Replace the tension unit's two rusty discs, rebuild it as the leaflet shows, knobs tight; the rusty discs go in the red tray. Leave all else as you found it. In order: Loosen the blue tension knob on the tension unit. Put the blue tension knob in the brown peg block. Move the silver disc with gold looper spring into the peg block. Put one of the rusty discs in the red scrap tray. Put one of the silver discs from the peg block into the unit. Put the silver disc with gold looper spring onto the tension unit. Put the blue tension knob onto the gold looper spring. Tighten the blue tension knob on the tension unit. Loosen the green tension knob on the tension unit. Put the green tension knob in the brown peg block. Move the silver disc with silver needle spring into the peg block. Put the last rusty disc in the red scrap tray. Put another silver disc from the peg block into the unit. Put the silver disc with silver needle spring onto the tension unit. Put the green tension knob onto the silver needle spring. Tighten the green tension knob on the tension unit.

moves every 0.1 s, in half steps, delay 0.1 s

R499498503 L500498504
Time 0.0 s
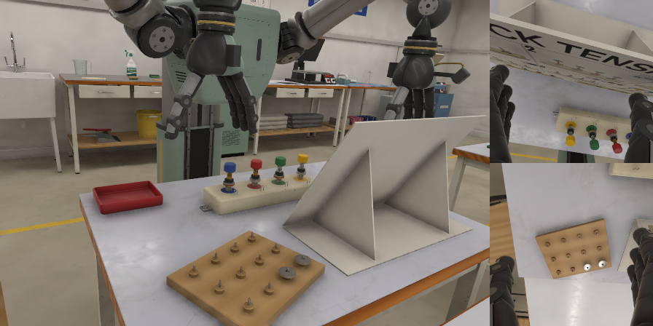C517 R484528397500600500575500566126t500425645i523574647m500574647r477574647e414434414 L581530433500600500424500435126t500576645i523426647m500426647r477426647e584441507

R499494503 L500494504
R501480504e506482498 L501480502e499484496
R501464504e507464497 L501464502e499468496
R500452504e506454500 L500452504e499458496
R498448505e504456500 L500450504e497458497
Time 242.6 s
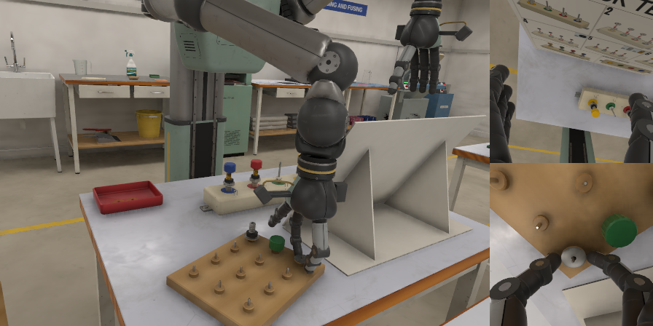C517 R527578382500600500472500596029t500479646i523604628m500525647r477604628e474477426 L590509454500600500424500436126t500576645i523426647m500426647r477426647e582423529

R498482505t500498501m500494500
R497482503t500498501m500494500
Rt500499500m500496499
hold
hold
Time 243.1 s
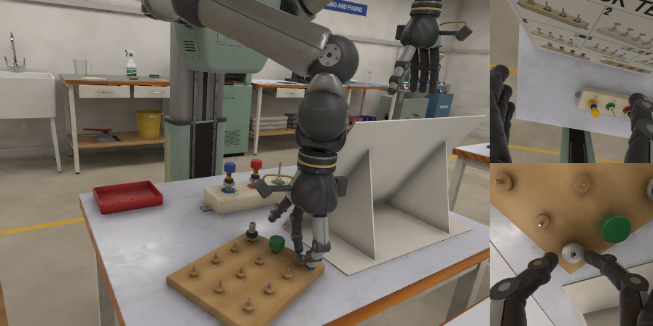C517 R527576382500600500472500596028t500476647i523604628m500521647r477604628e473475425 L590509454500600500424500436126t500576645i523426647m500426647r477426647e582422529

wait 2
Rt500493499m500508500
hold
Rt500494499
Rt500497499
hold
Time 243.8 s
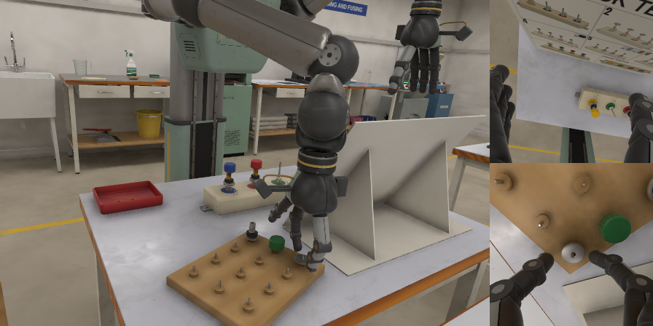C517 R527576382500600500472500596039t500471646i523604628m500527647r477604628e473475425 L590509454500600500424500436126t500576645i523426647m500426647r477426647e582422529

hold
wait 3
R498510505
R497520508
R496514506
Rm500501500
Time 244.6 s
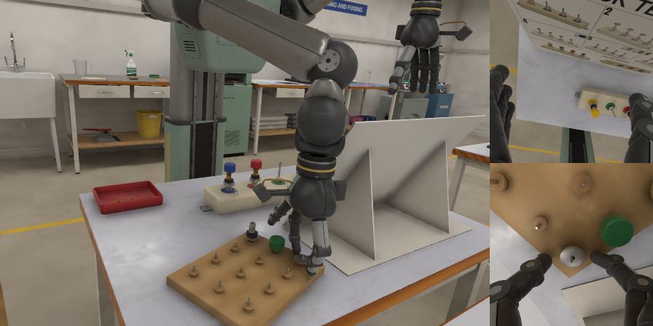C517 R527578382500600500472500596042t500469645i523604628m500529647r477604628e473477425 L590509454500600500424500436126t500576645i523426647m500426647r477426647e582422529

hold
Rm500502500
R498502505t500509500m500491500
Rt500515499m500488500
hold
Rt500507500m500497501
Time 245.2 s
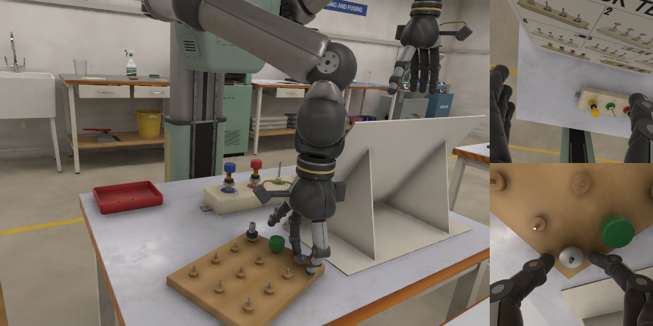C517 R527578382500600500472500596032t500475645i523604628m500524647r477604628e473477425 L590509454500600500424500436126t500576645i523426647m500426647r477426647e582423529

R497502503t500502501m500505502
Rm500507502
Rt500500501m500509502
Rt500499501m500510502
Rt500498501m500511502
Rt500497501m500511502
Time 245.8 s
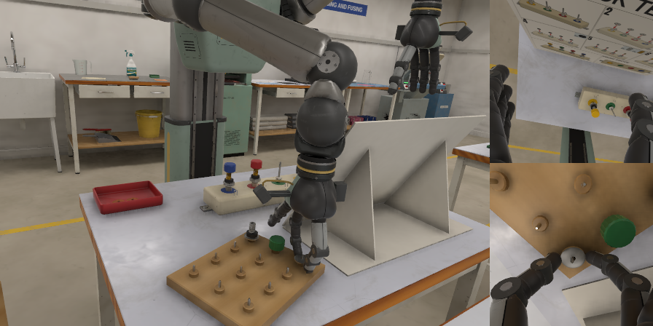C517 R527578382500600500472500596027t500480646i523604628m500524648r477604628e473477426 L590509454500600500424500436126t500576645i523426647m500426647r477426647e582423529

Rt500496501m500511502
Rt500495501
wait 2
R498500505
R498494505
R498486505
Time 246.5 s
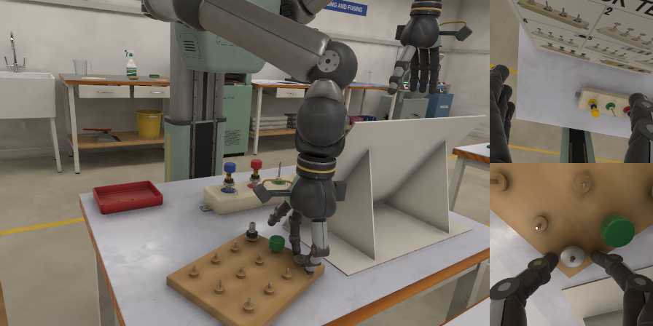C517 R527578382500600500472500596037t500476647i523604628m500530649r477604628e473477426 L590509454500600500424500436126t500576645i523426647m500426647r477426647e582423529

R497478503m500500501
R498482505m500498500
R498490505m500498500
hold
hold
